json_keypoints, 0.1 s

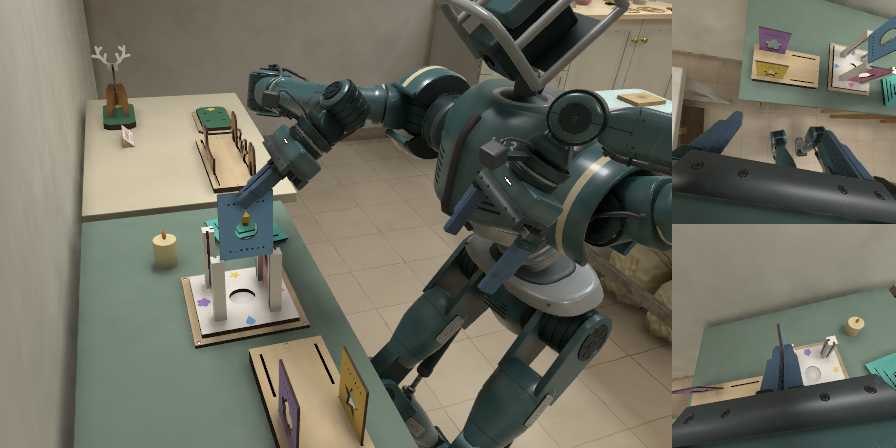R 490 -87 244, 74 -12 -66, -16 -99 0, 3. L 296 211 270, 39 -20 -90, -29 -95 9, 110. Base. Camera 774 667 671, -44 -74 -50, -87 48 6
{"right": {"points": [401.6, -72.2, 323.6, 491.9, -75.6, 243.9, 488.2, -98.3, 243.9]}, "left": {"points": [249.9, 234.8, 377.7, 277.4, 148.7, 275.5, 314.9, 272.7, 263.8]}, "base": [0.0, 0.0, 0.000]}

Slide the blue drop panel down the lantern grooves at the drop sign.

{"right": {"points": [401.6, -72.3, 299.7, 491.7, -77.1, 219.9, 488.4, -96.8, 219.9]}, "left": {"points": [250.0, 234.4, 378.4, 277.6, 148.4, 276.1, 315.2, 272.3, 264.7]}, "base": [-0.1, -0.2, 0.000]}
